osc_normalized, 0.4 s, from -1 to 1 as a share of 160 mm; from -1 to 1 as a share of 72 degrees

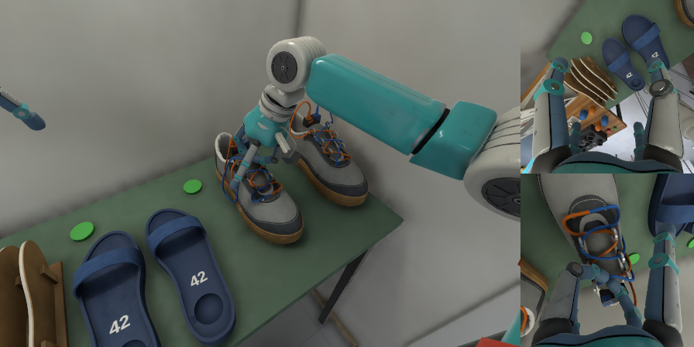R 467 -262 123, 27 22 -94, 79 50 35, 0, tips 0 -6 112, 85 0 118, 0 7 112, -82 0 119. L 479 88 312, 0 0 -100, 0 -100 0, 126, tips 0 73 123, 73 0 123, 0 -73 123, -73 0 123. Base. Head -36 44. Camera 142 -48 462, 58 -42 -70, -59 -81 0

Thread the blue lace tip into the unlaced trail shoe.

[-0.021, 0.052, 0.036, 0.092, 0.032, -0.029, 1.00, 0.000, 0.000, 0.000, 0.000, 0.000, 0.000, 0.000, 0.000, 0.000, 0.000, 0.000, 0.000, 0.000, 0.000, 0.000, 0.000, 0.000, 0.000, -1.00, 0.000, 0.000, 0.000, 0.000, 0.000, 0.000, 0.000, 0.000, 0.000, 0.000, 0.000, 0.000, 0.000, 0.000, 0.000, 0.000, 0.000]
